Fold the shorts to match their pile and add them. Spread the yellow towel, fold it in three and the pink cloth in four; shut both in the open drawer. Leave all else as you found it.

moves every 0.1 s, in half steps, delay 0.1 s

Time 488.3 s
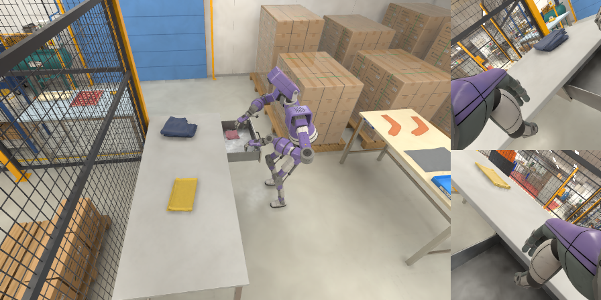C543 R538836689482598491412480457040t515519624i521574625m504574625r487575622e605804770 L554823600475597507594525476042t515482624i521424626m504424626r487424622e645782540

B501540500
B501540500
B500539500
B500539500
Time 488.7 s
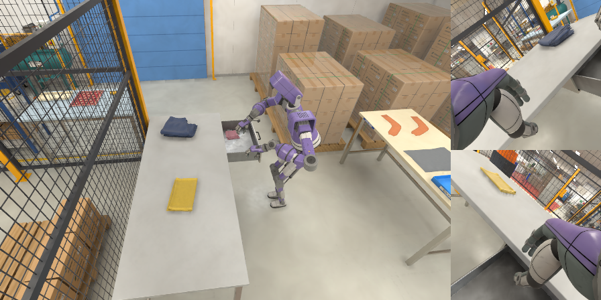C543 R540836671482598491412480457040t515519624i521574625m504574625r487575622e607804752 L555823583475597507594526476042t515482624i521424626m504424626r487424622e646782523

B500539501
B501537501
R500500500 B501536500
B501536500
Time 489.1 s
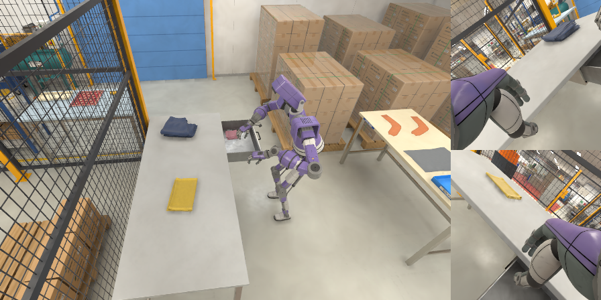C543 R542836654482598491412480457040t515519624i521574625m504574625r487575622e608804736 L557823566475597507594526476042t515482624i521424626m504424626r487424622e648782506

B500534500
B500533500
B500532500
B500530500
